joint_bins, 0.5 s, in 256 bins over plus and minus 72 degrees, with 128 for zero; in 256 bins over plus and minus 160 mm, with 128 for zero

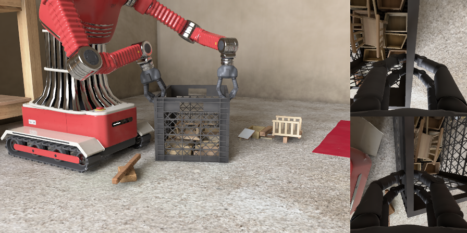R joints 61 10 -83 111 19 -85 63, 391 118 273, 18 29 -94, 88 39 29, 7, tips 19 -13 146, 18 10 146, -18 8 146, -18 -15 146. L joints 80 43 -64 82 -119 80 59, 649 303 274, 0 0 -100, 91 41 0, 6, tips 18 13 146, 18 -9 145, -18 -10 145, -18 12 146. Torso joints 7. Camera 1240 -1190 511, -49 85 -20, 86 50 -1

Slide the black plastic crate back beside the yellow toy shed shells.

137 121 128 115 143 136 106 0 128 128 128 128 128 128 128 128 128 128 128 128 122 145 132 131 135 121 136 0 128 128 128 128 128 128 128 128 128 128 128 128 128
